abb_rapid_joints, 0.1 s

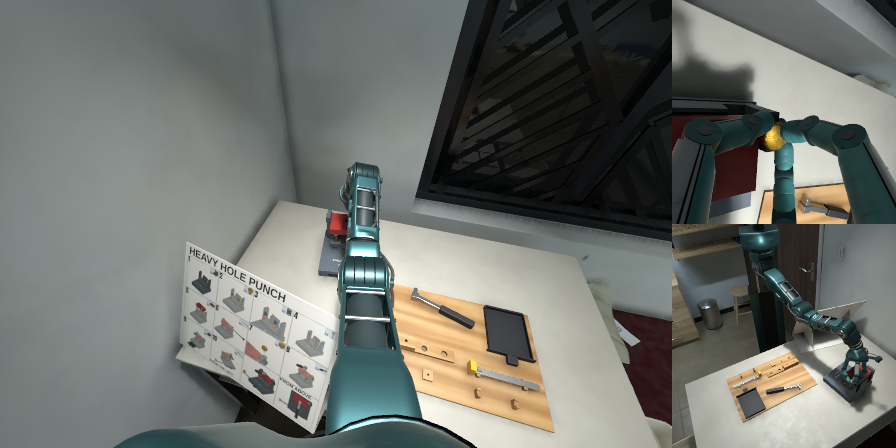R joints -30 57 50 13 -74 102, 684 305 154, 52 -21 -83, 6 -96 28, 14, tips 0 -19 152, 5 3 146, -18 10 152. Torso joints 645. Base. Head 34 46. Camera 97 46 742, 58 39 -71, 56 -83 0
MoveAbsJ [-30.3,56.9,49.9,12.8,-73.6,102.2], vmax, fine, tool0;
g_MoveTo 13.6;
Set_thumb [0.0,-19.2,151.9];
Set_index [4.9,2.8,146.4];
Set_middle [-17.6,10.2,152.0];
Set_torso [645.3];
Set_base [0.0,0.0,0.0];
Set_head [34.1,45.5];

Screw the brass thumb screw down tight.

MoveAbsJ [-33.2,62.1,38.7,1.2,-65.4,121.6], vmax, fine, tool0;
g_MoveTo 0.0;
Set_thumb [0.0,-3.3,144.0];
Set_index [-3.0,-1.1,141.5];
Set_middle [2.7,-1.2,140.6];
